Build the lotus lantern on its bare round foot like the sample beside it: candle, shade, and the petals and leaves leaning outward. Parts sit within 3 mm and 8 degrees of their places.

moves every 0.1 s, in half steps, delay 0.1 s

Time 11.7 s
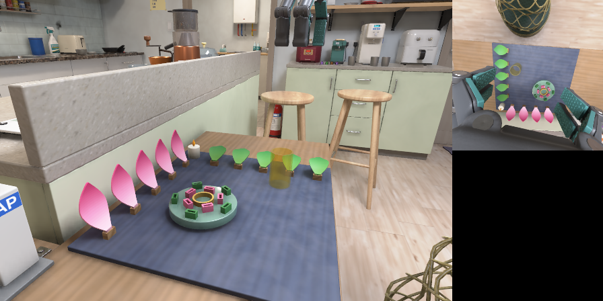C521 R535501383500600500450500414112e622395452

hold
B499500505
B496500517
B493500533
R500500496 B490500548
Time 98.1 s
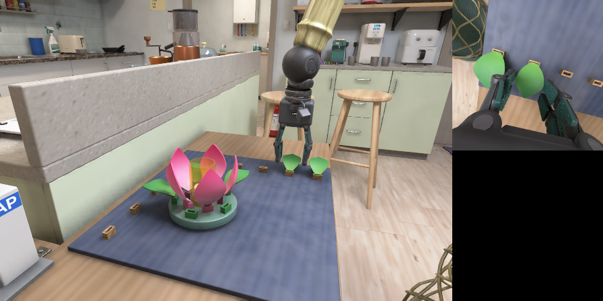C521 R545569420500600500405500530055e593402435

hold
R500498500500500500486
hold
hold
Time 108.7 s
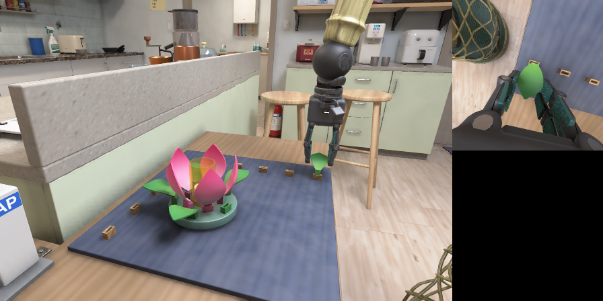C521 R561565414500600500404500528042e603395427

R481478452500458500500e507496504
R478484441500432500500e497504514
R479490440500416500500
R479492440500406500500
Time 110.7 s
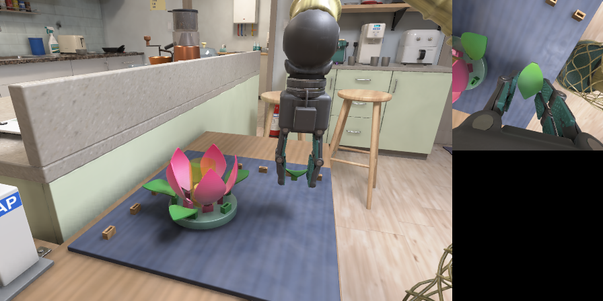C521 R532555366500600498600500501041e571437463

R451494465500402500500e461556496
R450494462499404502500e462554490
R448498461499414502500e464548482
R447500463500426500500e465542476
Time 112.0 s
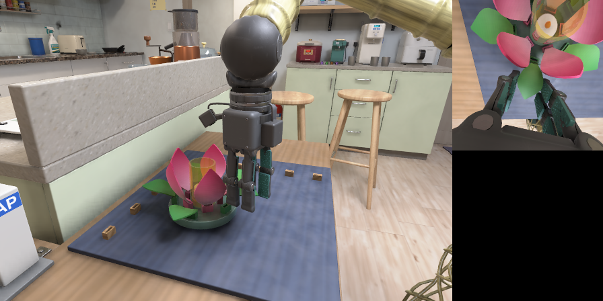C521 R511559354502600499559500581041e557455456

R495502501499498502500
R494504503496498502500
R494506503
R497506501
R500510500
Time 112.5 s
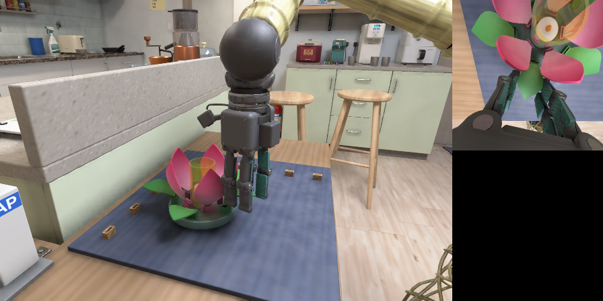C521 R510560355501600497558502582041e557456457

R500512500
R500514500e495514501
R500516500
R500512500
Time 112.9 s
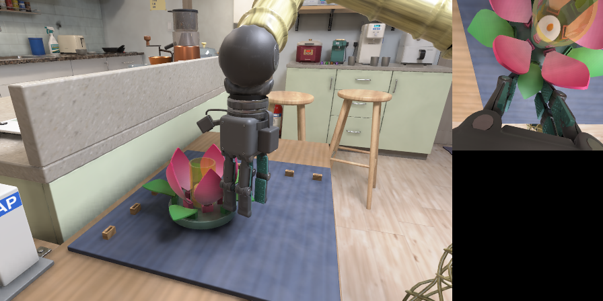C521 R510563355501600497558502582041e556459457

hold
hold
R500500500500500500517
hold
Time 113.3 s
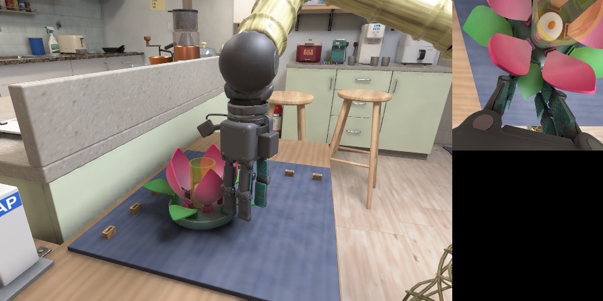C521 R510563355501600497558502582041e556459457

hold
hold
R501490498
R504472498
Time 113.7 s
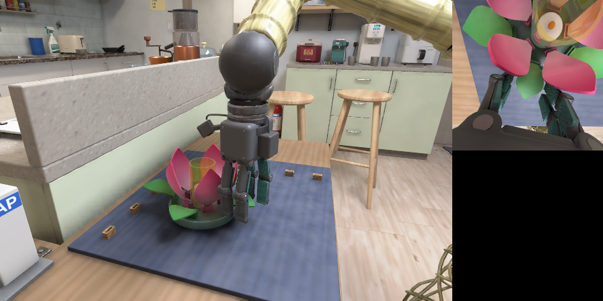C521 R510563355501600497558502582058e556458457

R507448495
R511430493e519464504
R516424488502500501512e520462502
R521424484e518460496
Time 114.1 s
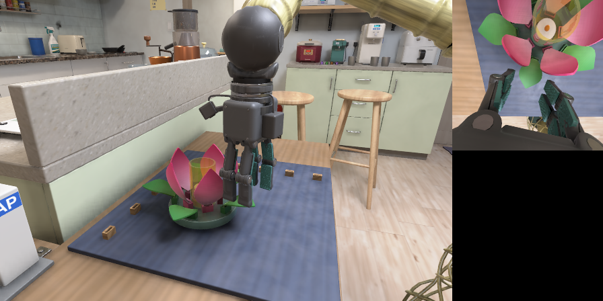C521 R512551354501600497558502582058e560451458

R528428479502500501500e518460492
R532432477503500499500e519460488
R528442479503500499500e515466486
R521456484e511472488
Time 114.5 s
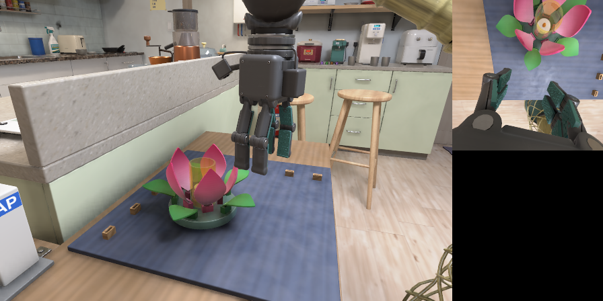C521 R518536349500600499558501582070e564442456

R513474489e507484492
R505490496e502496497
R501498498e499500497
Re498500499
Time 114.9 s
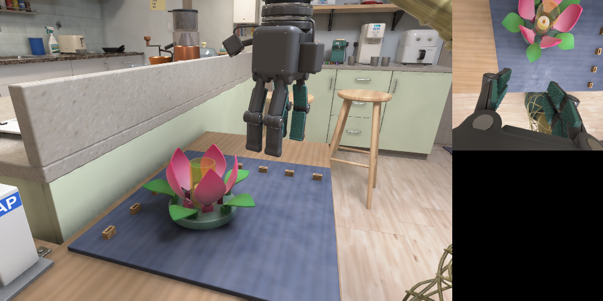C521 R520531348500600500558500582070e565440455

R500500500502500501500
hold
hold
hold
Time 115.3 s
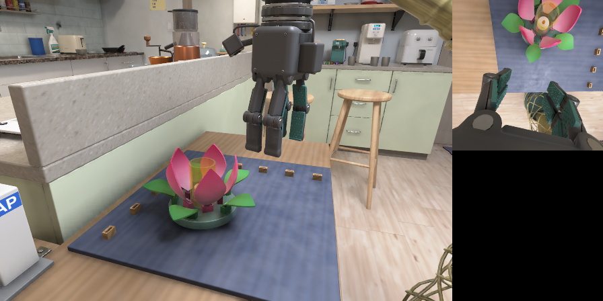C521 R520531348500600500558500582070e565440454

hold
hold
hold
hold
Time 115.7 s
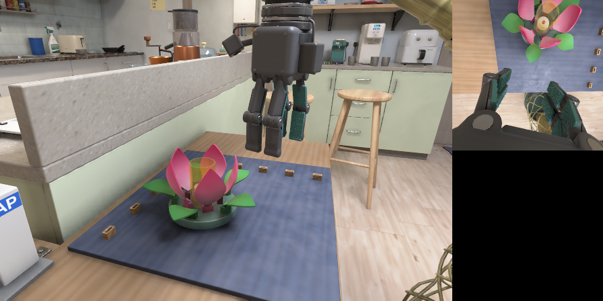C521 R520531348500600500558500582070e565440454

hold
hold
hold
hold
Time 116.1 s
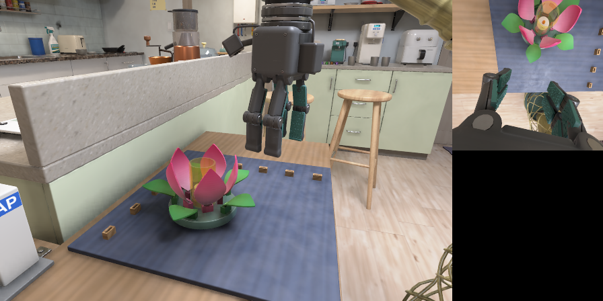C521 R520531348500600500558500582070e565440454

done
